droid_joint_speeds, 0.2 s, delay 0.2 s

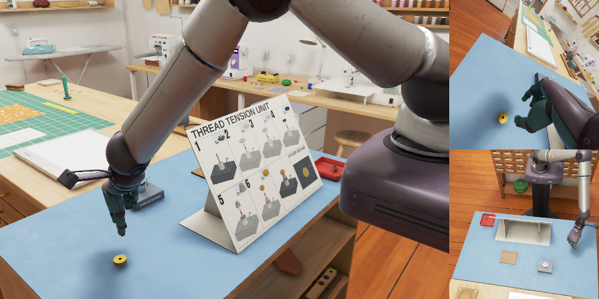R joints -59 64 -28 85 -28 22 95, 557 303 91, 0 0 -100, 93 -36 1, 22, tips 15 21 125, 15 72 126, 6 44 74, -10 40 66, -21 39 60. Torso joints 855. Base. Camera -51 661 546, 60 -70 -39, -76 -65 -1

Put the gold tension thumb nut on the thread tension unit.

[0.02, 0.11, -0.02, 0.03, -0.10, -0.34, -0.11, 0.77, 0.000, 0.000, 0.000, 0.000, 0.000, 0.000, 0.000, 0.000, 0.000, 0.000, 0.000, 0.000, 0.000, 0.000, 0.000, 0.000, 0.000, 0.000, 0.00]
